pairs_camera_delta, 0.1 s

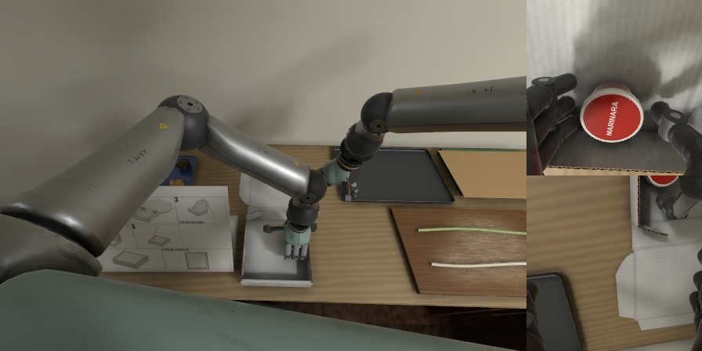R 197 51 680, -10 57 82, -99 -8 -7, 126, tips 0 -82 141, 23 81 143, 0 81 143, -23 81 143. L 97 214 726, 0 57 82, 2 -82 57, 72, tips 0 45 145, 23 -43 147, 0 -44 147, -23 -44 147. Base. Head 9 54. Camera 746, 0 -58 -82

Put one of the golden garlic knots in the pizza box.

R: position x=+0 y=+0 z=+0 rotation rx=+0.0 ry=+0.0 rz=+0.0 thumb thumb_x=+0 thumb_y=+0 thumb_z=+0 index index_x=+0 index_y=+0 index_z=+0 middle middle_x=+0 middle_y=+0 middle_z=+0 ring ring_x=+0 ring_y=+0 ring_z=+0 | L: position x=+0 y=-4 z=-6 thumb thumb_x=+0 thumb_y=+1 thumb_z=+0 index index_x=+0 index_y=+0 index_z=+0 middle middle_x=+0 middle_y=+0 middle_z=+0 ring ring_x=+0 ring_y=+0 ring_z=+0 | base forward=+0 left=+0 turn_left=+0.0
